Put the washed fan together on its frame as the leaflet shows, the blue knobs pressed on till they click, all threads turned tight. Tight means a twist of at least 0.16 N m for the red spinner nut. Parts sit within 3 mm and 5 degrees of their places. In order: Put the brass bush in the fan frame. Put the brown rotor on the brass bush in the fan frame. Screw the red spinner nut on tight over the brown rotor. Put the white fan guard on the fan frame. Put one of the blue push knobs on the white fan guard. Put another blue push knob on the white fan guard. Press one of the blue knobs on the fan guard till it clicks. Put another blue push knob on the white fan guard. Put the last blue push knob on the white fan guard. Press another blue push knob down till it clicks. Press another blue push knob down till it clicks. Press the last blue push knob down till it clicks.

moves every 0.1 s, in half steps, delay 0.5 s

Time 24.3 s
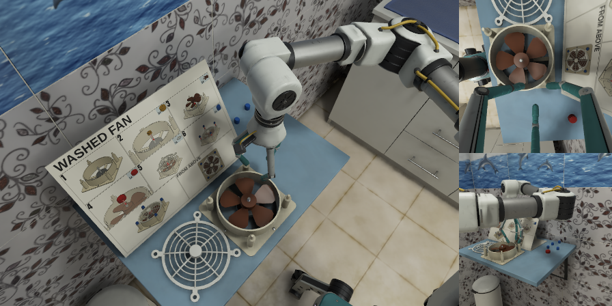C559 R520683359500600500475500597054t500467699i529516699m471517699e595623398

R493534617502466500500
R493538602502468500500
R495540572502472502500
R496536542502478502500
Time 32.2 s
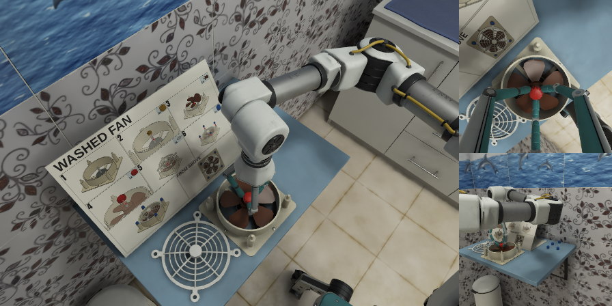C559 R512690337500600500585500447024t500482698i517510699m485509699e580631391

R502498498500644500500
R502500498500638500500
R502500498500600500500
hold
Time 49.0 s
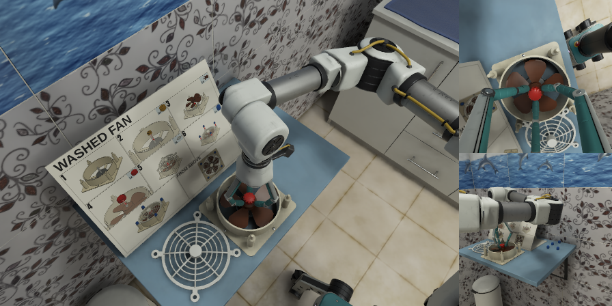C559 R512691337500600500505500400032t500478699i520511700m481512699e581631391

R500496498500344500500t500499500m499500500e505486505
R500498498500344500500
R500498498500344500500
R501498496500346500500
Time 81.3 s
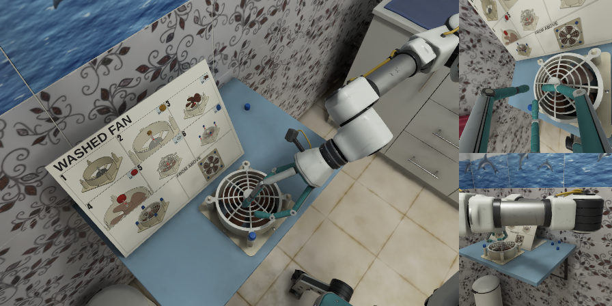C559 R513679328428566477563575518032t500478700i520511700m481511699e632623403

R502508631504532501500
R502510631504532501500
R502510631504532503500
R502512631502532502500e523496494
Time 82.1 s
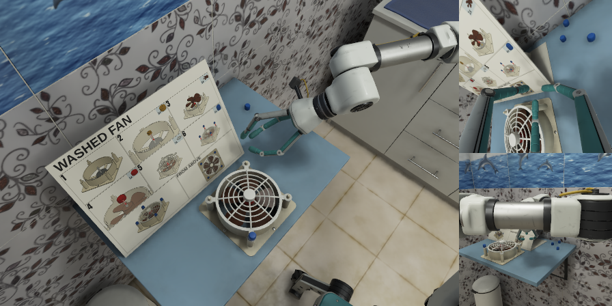C559 R514681377428569505569572494031t500478700i519511700m481511699e650622400

R503544596504530509500
R500546565504526509500
R500542535503520507500
R500528512501514504500
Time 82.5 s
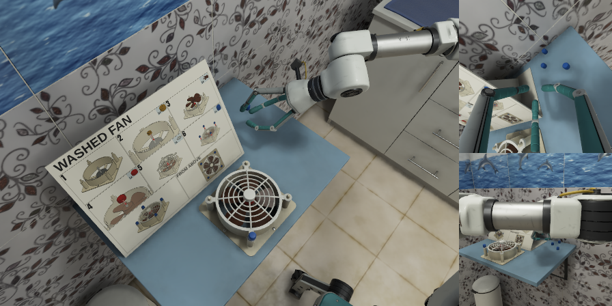C559 R514684401428567519565574483031t500478700i519511700m481511699e653622399

hold
hold
hold
hold
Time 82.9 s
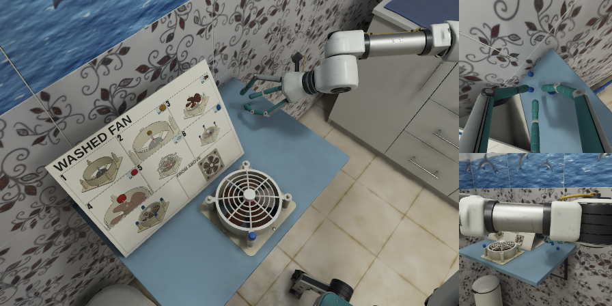C559 R514691419430564532558577474031t500478700i519511700m481511699e652624399

R501500496
R501504496
R501516496
R501528496
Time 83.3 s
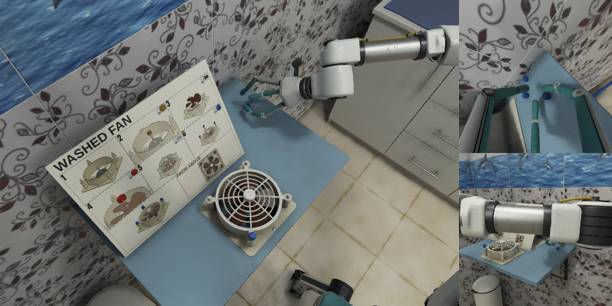C559 R514695421430562536555578471031t500478700i519511700m481511699e651626400

R501530496
R501526496
hold
hold
hold
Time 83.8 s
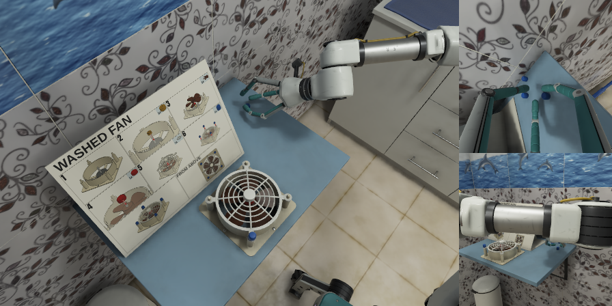C559 R514696421430562536555578471031t500478700i519511700m481511699e651626400

hold
Ri494497500m505498501
hold
Ri494497500m505497500
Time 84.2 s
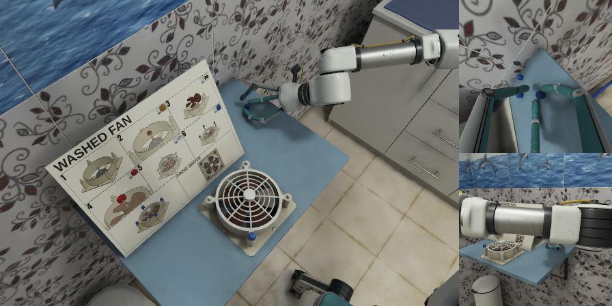C559 R515701421430562536555578471031t500478700i519511700m481511699e650628400

Ri494496499m507496499
Ri493496499m507496499
Ri493496498m508497498
Ri493498498
Ri493499498
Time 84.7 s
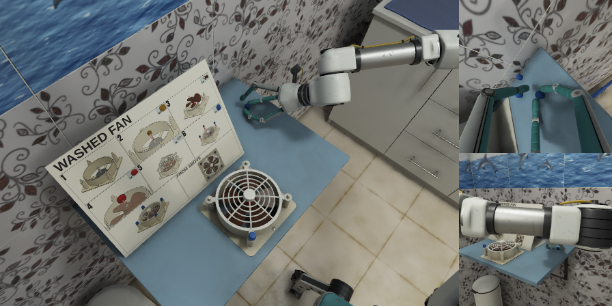C559 R515701421430562536555578471026t500478700i515509700m484509700e650628400

Ri493500499
hold
hold
R502488490500492498500
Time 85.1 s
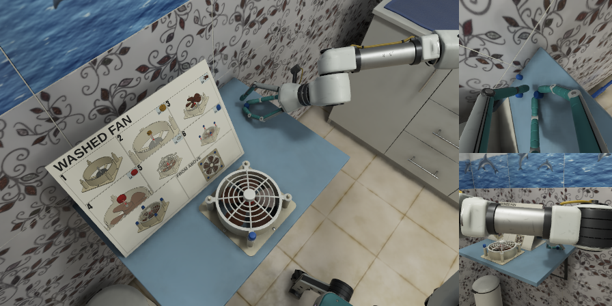C559 R515701421430562536555578471021t500478700i513505700m486506700e650628400

R506476477499484494500
R515466450498474489500e525476495
R523462421498466489500e532472492
R530464392498460489500e543480488
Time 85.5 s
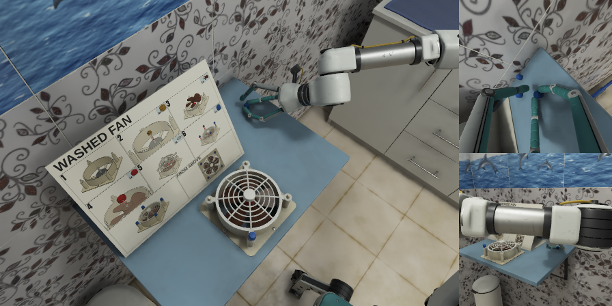C559 R514701421430562536555578471021t500478700i513505700m487506700e650628400

R535464376498456489500e545486486
R536466368496456491500e545488486
R537466366495456493500
R535466364496456497500
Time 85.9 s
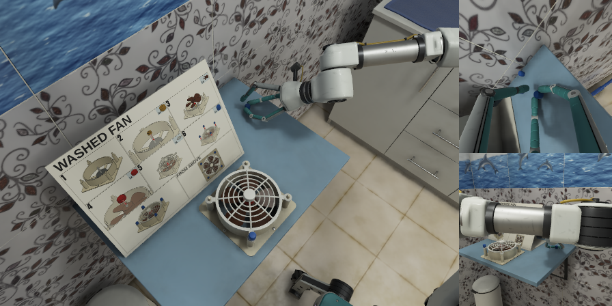C559 R515699419430564532558577473021t500478700i513506701m487506700e652626399

R537468365496454499500
R538470363496454501500
R537470365495454503500
R535470364497456506500
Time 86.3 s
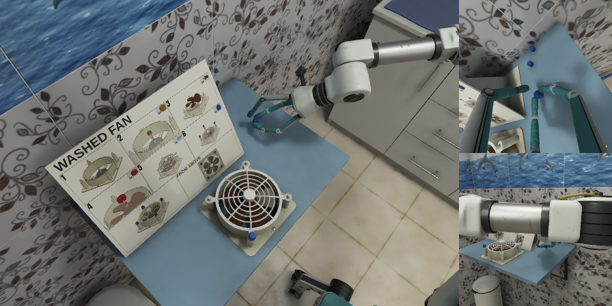C559 R521693398429569514568572488021t500478700i513506701m487506700e658623398

R535472366497456508500
R534476372496456509500
R532482384496458511500
R525492409496464511500
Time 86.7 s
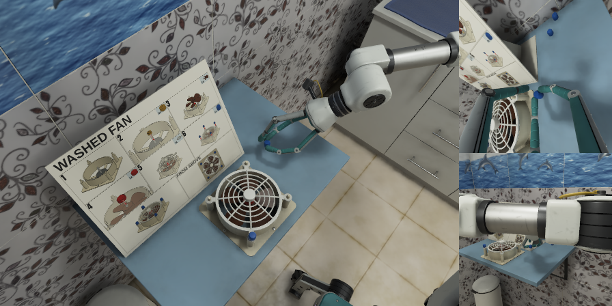C559 R527688375429570494570571505021t500478700i513506701m487506700e664622395

R516500434496472511500
R507504463497482508500
hold
hold
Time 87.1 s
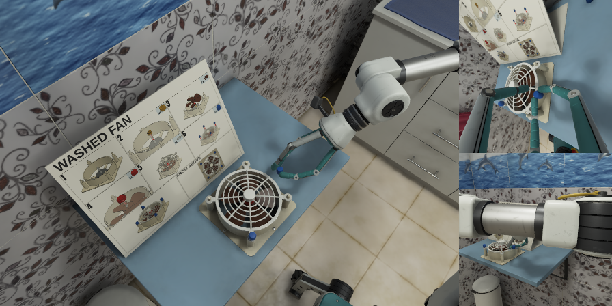C559 R533684352430567475564574521021t500478700i513506701m487506700e667622394

hold
R501498496
hold
hold
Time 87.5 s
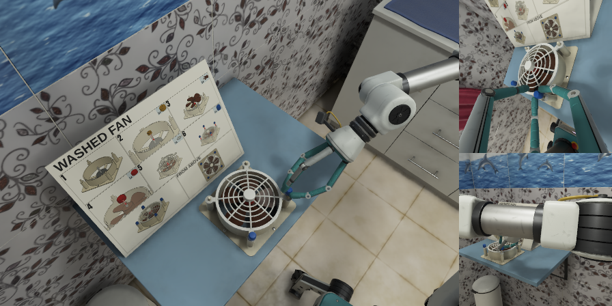C559 R536683339432562462555578530021t500478700i513506701m487506700e669623393

hold
R499500494502500500500
R499504492504502501500
R499508492
R501510494
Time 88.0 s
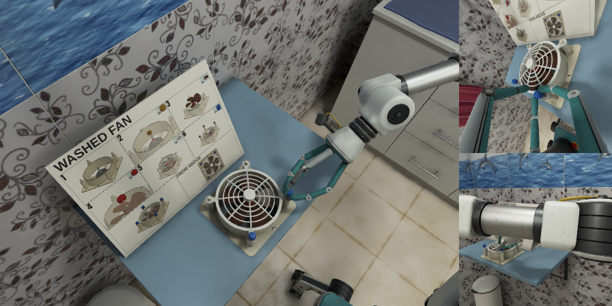C559 R536683339432562460554579530021t500478700i513506701m487506700e669623393

R501512494
R501514496
R501512496
R499506496
hold
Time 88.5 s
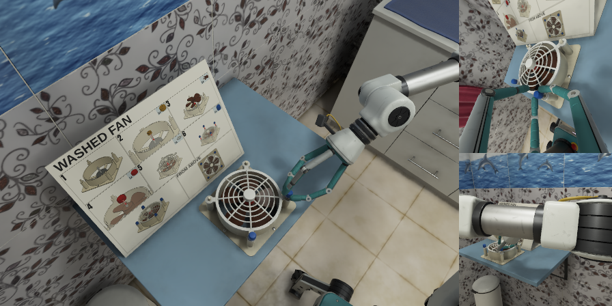C559 R536684338431562462554578531021t500478700i513506701m487506700e669623393

hold
hold
hold
R499500496i496500499m503500499
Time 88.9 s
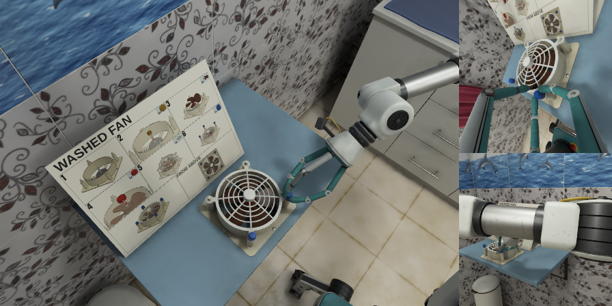C559 R537686338432562462554578531021t500478700i513506701m487506700e668623393

Ri500500501m501500500
Rt500499500i501501500m499500500
Rt500498500i502501500m499501500
Rt500497500i502501499m498502500
R499496496t500496500i503502500m498502500
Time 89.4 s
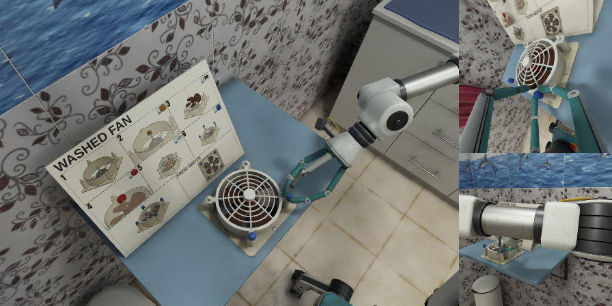C559 R537687338432562462554578531021t500478700i513506701m487506700e668624393

R498484498500504498500t500498500i503502500m497502500
R497472504503512496500t500501500i505504500m496504500
R489470524503520494500t500503500i504503499
R482476552503528494500t500504500i502502499
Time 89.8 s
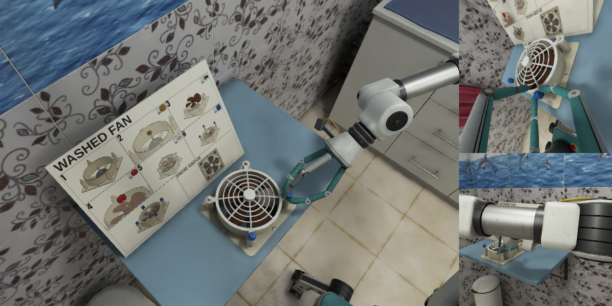C559 R536687338432562462554578531024t500476700i514506701m485506700e668624393

R470486584503532494500i500501499m501501499
R462496609503536494500
R454504628505536497500m521496496
R450512641504538499500m541495495
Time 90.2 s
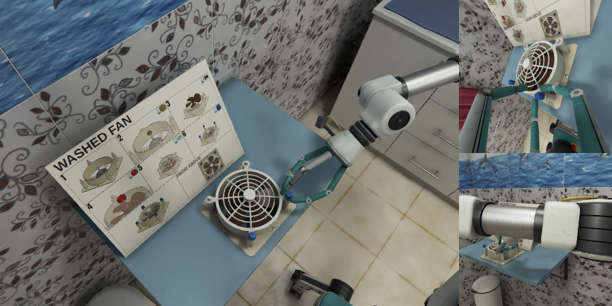C559 R536685339431563465556578529032t500475700i519510701m481509700e668623393

R443518652508540501500m565491495
R438524659509542504500m591486494e471498513
R425526663513544506500m618480494
R418530668515544507500m636475503
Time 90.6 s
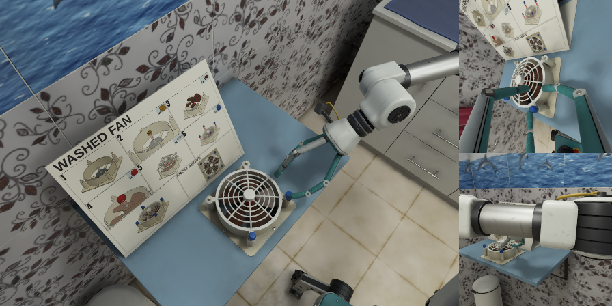C559 R532683351429566476563575519059t500478700i519511699m439515701e668622393

R412538648513544508500m604474497
R416522613510540510500m491500504
R418512601508538512500m472507510
R417516597506536511500m474505508
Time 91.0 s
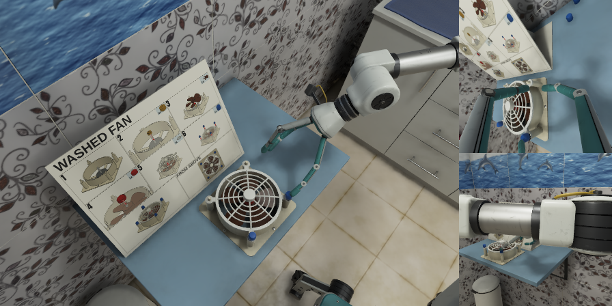C559 R525684368427567487567574504103t500478700i519511699m375535679e665622395

R420520593504536511500m487502503e422514516
R429520585504534513500e429520511
R448522564504530513500
R466524541502524511500
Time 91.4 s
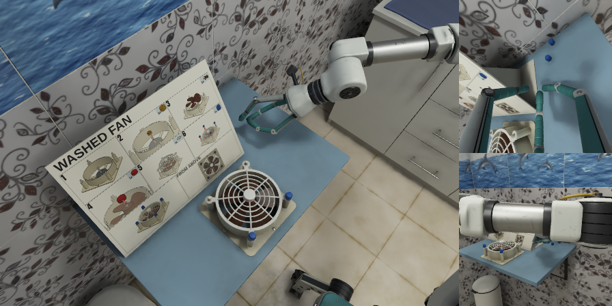C559 R511689396424564508564577493022t500478700i520511699m500507694e655623399

R484516519
R493506507
hold
hold
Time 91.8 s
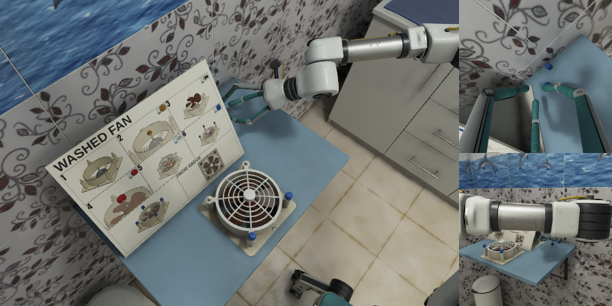C559 R499692411423560522557580484031t500478700i520511699m482511699e641626402

hold
hold
R503500496
R503504496
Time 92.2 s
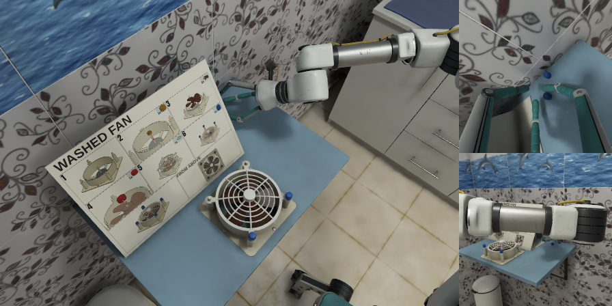C559 R495695417423556530552583479031t500478700i520511699m481511699e637629402

R503516496
R501528496
R501532496
R498526498
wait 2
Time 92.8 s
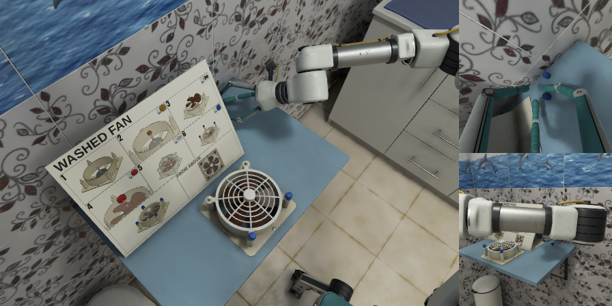C559 R495695418423556531552583479031t500478700i520511699m481511699e636630402

R501498496
hold
hold
Ri495497501m504497501
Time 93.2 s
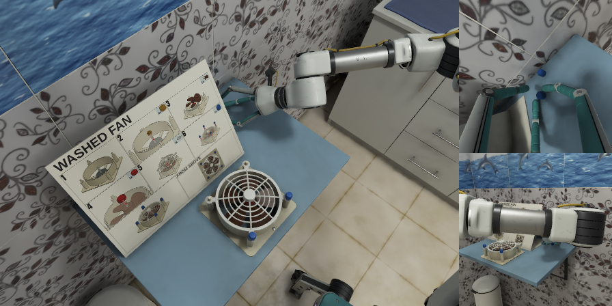C559 R495701418423556531552583479031t500478700i520511699m481511699e636632402

hold
Ri495497500m505497500
Ri493496499m507497499
Ri493496499m507497499
Ri492496498m507497499
Ri492498498
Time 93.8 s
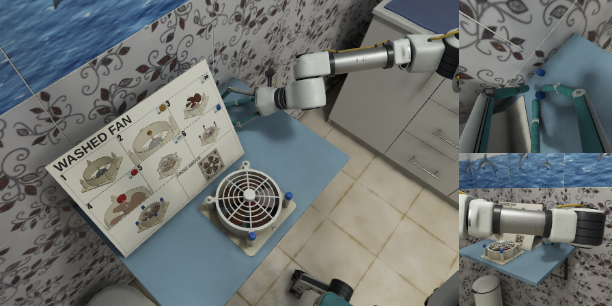C559 R495701418423556531552583479028t500478700i517510700m483510700e636632402

hold
hold
R506488491m507499498
R513476484500498500500
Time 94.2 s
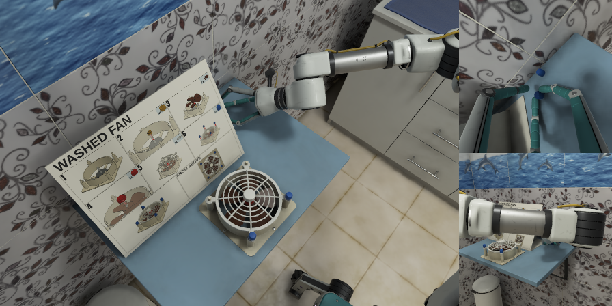C559 R495701418423556531552583479022t500478700i514506700m487506700e636632402

R533466465500496500500
R554462449500494500500e558476494
R574462428500492500500e575472489
R587462416500492500500
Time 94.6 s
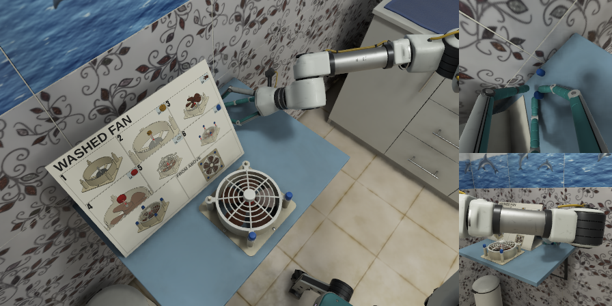C559 R495701417423556531552583479021t500478700i513506700m487506700e636632402

R586462406500492500500
R580462399500492500500
R553462390500492498500
R524462382498492498500
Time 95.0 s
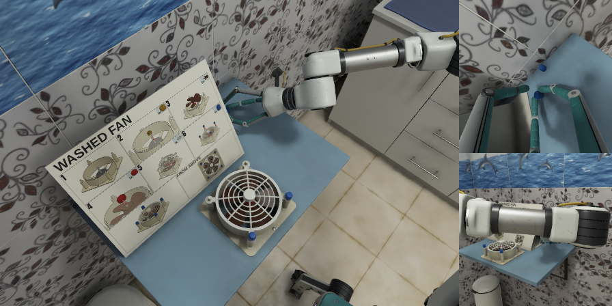C559 R501696412422556529552583480021t500478700i513506700m487506700e641630401

R497464375498492500500
R480464374500492500500e448504515
R476470378500492500500e434508516
R478474390500492500500e434506514
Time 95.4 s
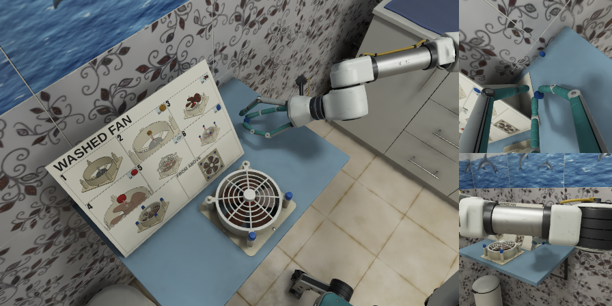C559 R513691399421556526553583482021t500478700i513506700m487506700e654626399

R483488417500492500500
R488498443
R494502468
R497502485500498500500
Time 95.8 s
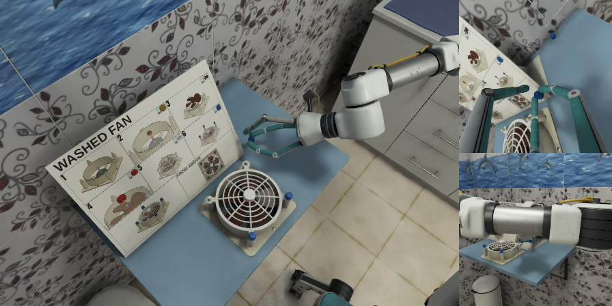C559 R515685379420556522554583484021t500478700i513506700m487506700e652626399

hold
R501498496
hold
hold
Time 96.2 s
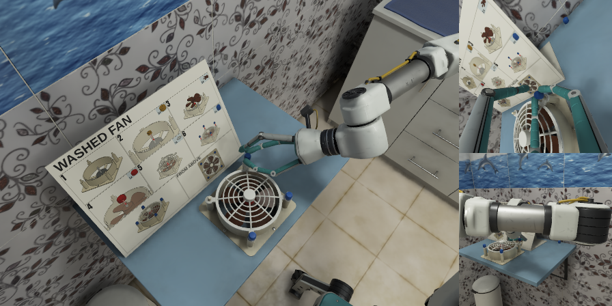C559 R511683363419556519555583486021t500478700i513506700m487506700e641628401

hold
R500500498
R500504498
R500508498
R501510496
R501512496
R501512496
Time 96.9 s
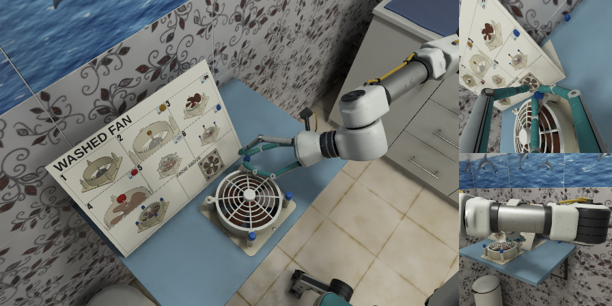C559 R511683362419556518555583487021t500478700i513506700m487506700e640628402

R500510498
R500506498
hold
hold
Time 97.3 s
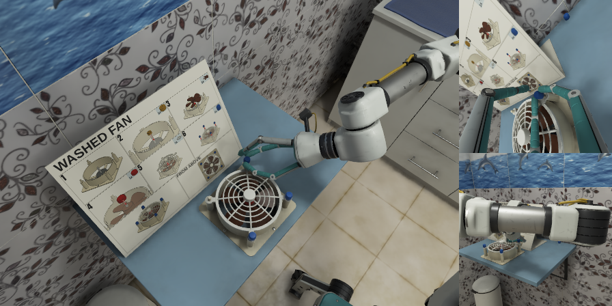C559 R511685362419556518555583487021t500478700i513506700m487506700e640629402

R501498496
hold
Ri495499499m505499499
Ri498500500m502500500
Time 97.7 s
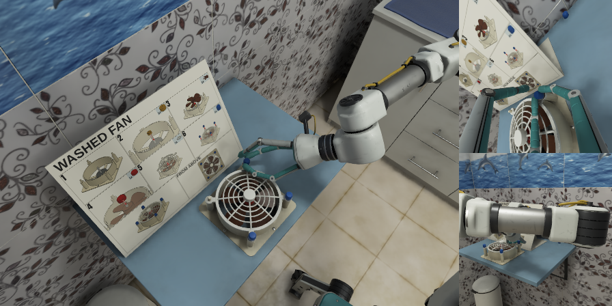C559 R511686362419556518555583487021t500478700i513506700m487506700e640630401

R500500498t500499500i501500500m499500500
Rt500498500i501501500m499501500
Rt500497500i501501500m498501500
Rt500497500i502502500m498502500
R500496498t500497500i503502500m497502500
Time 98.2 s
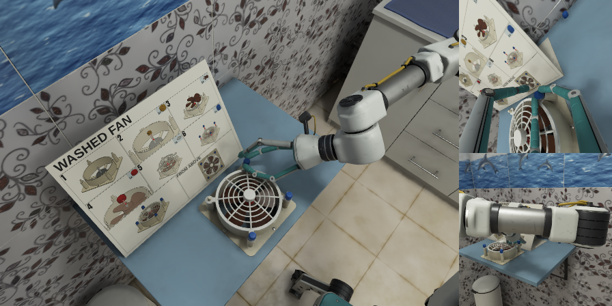C559 R511687362419556518555583487021t500478700i513506700m487506700e640630401

R500486498t500500499i505504499m495504499
R499474504500502502500t500502500m497503499
R498470524t500504500
R497474550502504502500i500501500
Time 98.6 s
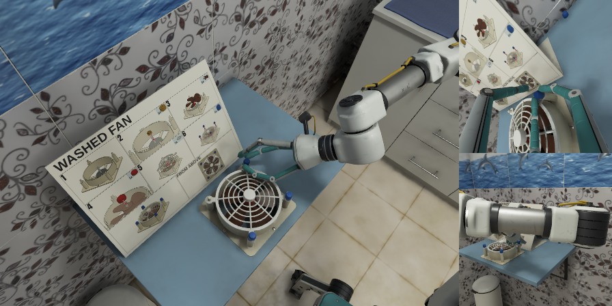C559 R511687362419556518555583487025t500476700i515506701m485507701e640630401

R495484582502504502500
R493494606502504502500
R492502621501504504500
R489508626
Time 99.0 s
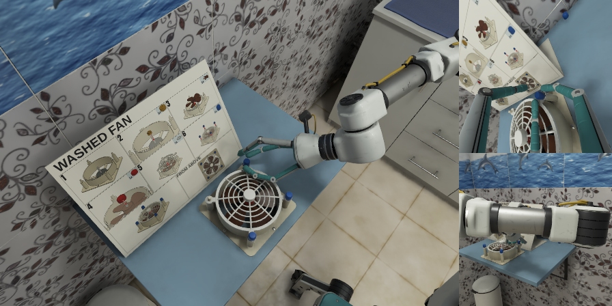C559 R511685363419556518554583487033t500475699i519510700m481510700e640630401

R485514627501504504500e527486495
R475514624501504504500e506492499
R461514621503504505500
R450514615
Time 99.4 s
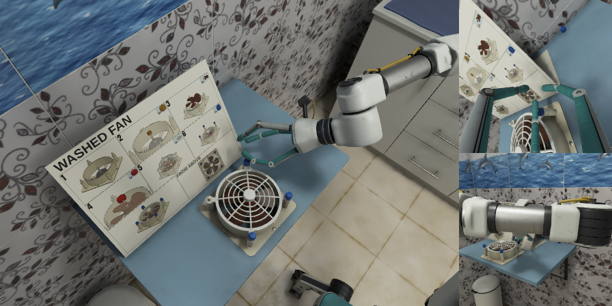C559 R510682374419555520553583486032t500478699i519511700m480511700e647627401

R442518613502504502500
R441522609501504504500
R445526602501504504500e443508510
R453532587503504505500e444508508
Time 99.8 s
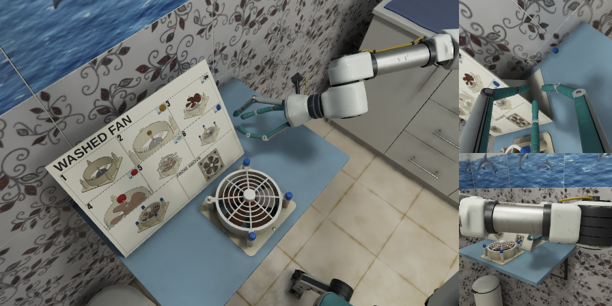C559 R508684393418554522552584485032t500478699i519511700m480511700e651625400

R466532561
R479530535502504502500
R492522513
hold
